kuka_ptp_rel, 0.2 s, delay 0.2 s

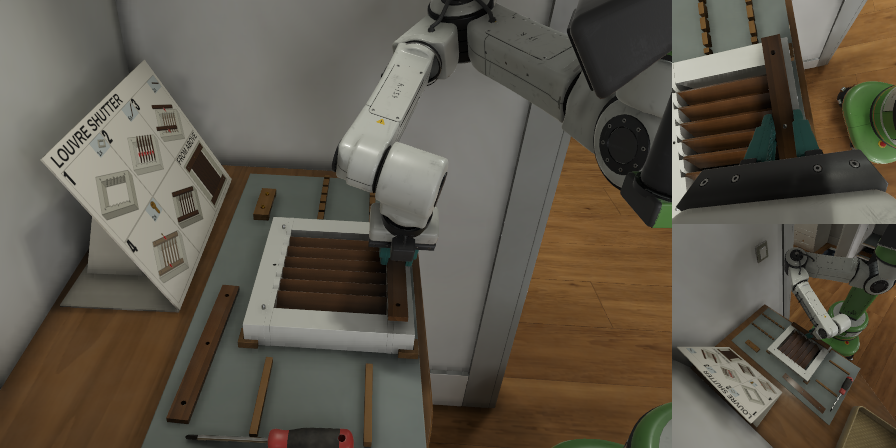R joints 70 97 -108 136 -108 100 161, 585 -149 85, -3 -48 -88, -100 8 -1, 27. Torso joints 361. Base. Camera 706 558 617, -3 -83 -56, -100 2 2

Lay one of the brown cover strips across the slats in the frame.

PTP_REL {A1 -0.03, A2 -0.49, A3 -0.81, A4 -0.07, A5 -0.86, A6 -0.19, A7 0.20}
GRIP(0.0)
